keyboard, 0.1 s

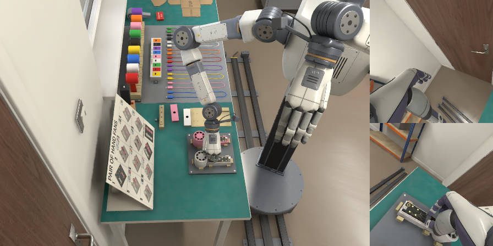R 164 1287 771, 4 100 -5, 0 -5 -100, 1, tips 15 35 124, 16 59 126, 7 45 63, -10 43 56, -22 42 51. L 243 584 453, 0 100 0, 41 0 91, 96, tips 15 12 123, 21 -106 124, 4 -106 125, -13 -107 122, -28 -104 102. Base. Camera 1342, 2 80 60, 100 -2 0

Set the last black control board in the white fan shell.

R> r1 z5 thumb 0 -3 0 index -1 3 0
